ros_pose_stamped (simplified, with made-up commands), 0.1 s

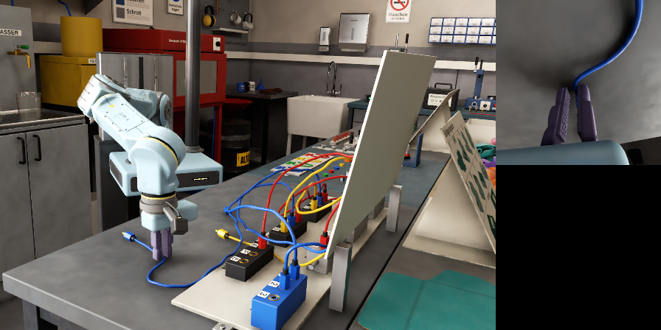R 731 -147 17, 1 1 -100, 34 -94 0, 12. Camera 1506 -349 393, -87 43 -24, 43 90 4
pose: {position: {x: 0.7315, y: -0.1466, z: 0.0174}, orientation: {x: -0.985, y: -0.172, z: -0.007, w: 0.004}}
gripper: {position: 0.0119}

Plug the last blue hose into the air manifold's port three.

pose: {position: {x: 0.7315, y: -0.1465, z: 0.0174}, orientation: {x: -0.985, y: -0.171, z: -0.007, w: 0.004}}
gripper: {position: 0.0160}
